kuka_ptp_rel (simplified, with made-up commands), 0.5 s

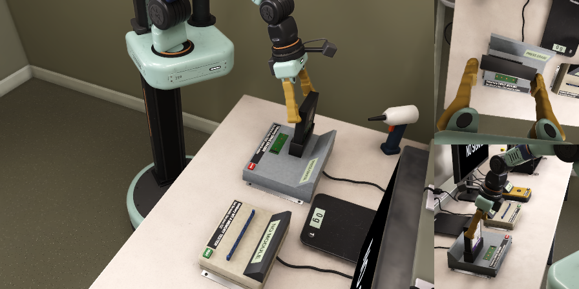R joints -23 30 92 8 37 160, 424 172 150, 30 21 -93, 60 -80 1, 100. Torso joints 591. Camera 990 -314 669, -67 32 -66, 44 90 0

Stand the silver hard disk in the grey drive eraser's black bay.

PTP_REL {A1 0.32, A2 -4.92, A3 -0.21, A4 -0.66, A5 5.10, A6 0.65}
